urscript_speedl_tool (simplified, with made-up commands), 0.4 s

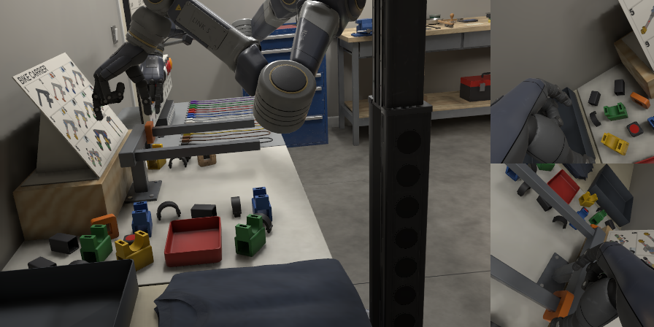R -281 325 1475, -9 99 11, 4 11 -99, 51, tips 15 2 125, 15 91 126, 6 44 74, -10 40 66, -21 39 59. L -261 226 985, 0 100 3, 99 0 13, 55, tips 15 1 125, 15 -93 125, 6 -44 75, -10 -40 66, -21 -39 60. Base. Camera 560, -3 34 94, 100 8 0

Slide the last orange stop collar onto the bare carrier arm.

right: speedl(in_tool([0.000, -0.001, 0.000, 0.00, 0.00, 0.00]), a=5)
right: rq_move(121)
right: set_thumb([0.000, 0.000, 0.000])
right: set_index([0.000, 0.000, 0.000])
right: set_middle([0.000, 0.000, 0.000])
right: set_ring([0.000, 0.000, 0.000])
right: set_little([0.000, 0.000, 0.000])
left: speedl(in_tool([0.099, -0.087, 0.199, 0.03, 0.12, -0.35]), a=5)
left: rq_move(142)
left: set_thumb([0.000, -0.020, 0.001])
left: set_index([0.000, 0.026, 0.001])
left: set_middle([-0.001, 0.000, -0.007])
left: set_ring([0.000, 0.000, -0.004])
left: set_little([0.000, 0.000, -0.004])
set_base([0.000, 0.000, 0.000])
